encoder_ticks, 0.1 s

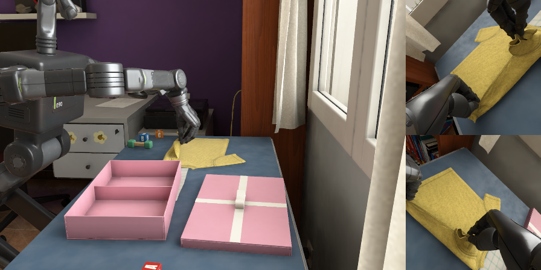R joints 104 6 -98 80 -95 72 -117, 503 87 87, -38 -2 -92, 89 26 -37, 0, tips 14 43 124, 22 52 126, 2 49 124, -12 47 122, -27 49 109. L joints 50 63 -40 121 58 -82 40, 454 281 54, -19 -1 -98, -98 12 19, 0, tips 13 -41 124, 21 -48 125, 3 -48 126, -13 -47 122, -28 -49 110. Torso joints 184. Base. Camera 853 -1152 469, -21 94 -28, 98 21 -1
3232,2113,929,2961,966,2862,713,0,14,43,124,22,52,126,2,49,124,-12,47,122,-27,49,109,2613,2763,1591,3423,2711,1115,2501,0,13,-41,124,21,-48,125,3,-48,126,-13,-47,122,-28,-49,110,184,0,0,2048

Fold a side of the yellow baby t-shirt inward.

3219,2101,930,2917,980,2864,684,0,21,83,100,18,26,113,5,39,119,-12,47,122,-27,49,109,2640,2737,1585,3378,2742,1084,2471,0,21,-79,101,18,-25,113,6,-36,119,-13,-47,122,-28,-49,110,184,0,0,2048
